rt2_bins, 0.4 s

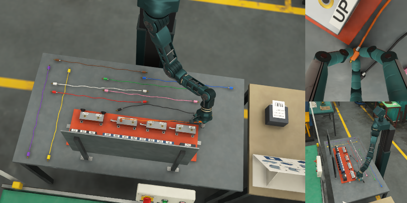R 402 349 15, 0 0 -100, -99 -11 0, 15, tips 0 -15 152, 14 8 151, -14 8 151. Base. Camera 1124 29 1927, -39 1 -92, -13 99 6

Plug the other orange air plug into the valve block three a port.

0 113 135 128 129 128 133 255 128 118 134 139 134 138 117 134 137 128 128 128
